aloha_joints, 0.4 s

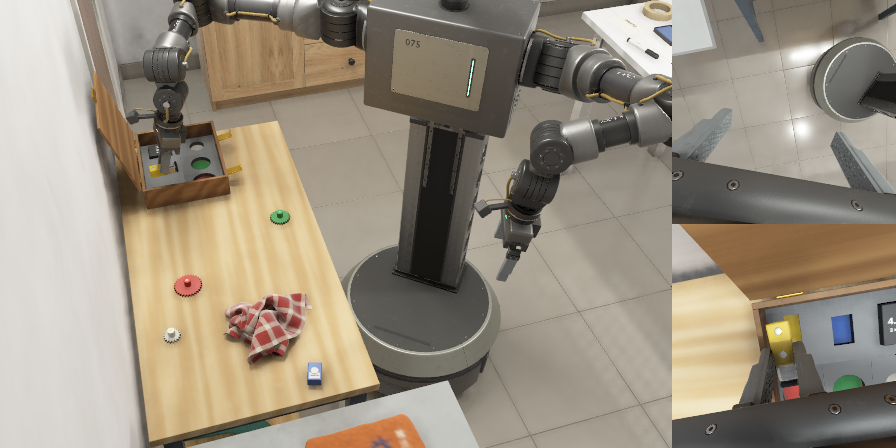R joints 88 88 -97 107 -75 -16 -23, 382 -621 912, 16 -18 -97, -74 -67 0, 22. L joints 118 42 -122 127 -59 8 -83, 441 252 1000, 4 -14 -99, -96 -27 0, 110. Torso joints 751. Base. Camera 1523 315 2111, -66 -26 -71, -38 93 1
[2.065, 0.740, -2.133, 2.216, -1.038, 0.146, -1.442, 1.00, 1.528, 1.528, -1.696, 1.870, -1.315, -0.280, -0.410, 0.20, 0.751, 0.000, 0.000, 0.000]

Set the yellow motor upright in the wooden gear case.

[2.064, 0.742, -2.133, 2.214, -1.038, 0.146, -1.445, 1.00, 1.506, 1.539, -1.708, 1.848, -1.287, -0.286, -0.388, 0.00, 0.751, 0.000, 0.000, 0.000]
